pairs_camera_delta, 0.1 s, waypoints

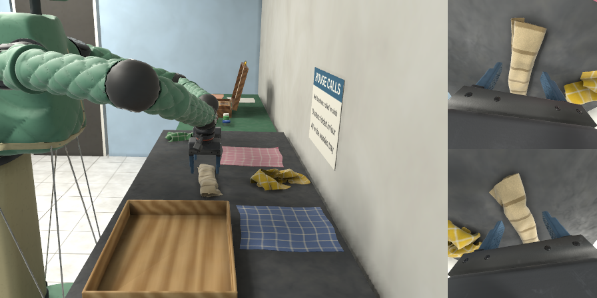R -69 76 1467, -2 89 45, -100 -2 0, 80. L -68 32 1612, -2 99 13, 100 2 1, 80. Base. Camera 1431, 2 -96 -29

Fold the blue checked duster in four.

R: position x=+13 y=+0 z=-27 rotation rx=+0.3 ry=+0.2 rz=-0.6 grip=-12 | L: position x=+8 y=+4 z=-21 rotation rx=-0.2 ry=+0.0 rz=+0.1 grip=-12 | base forward=+0 left=+0 turn_left=+0.0
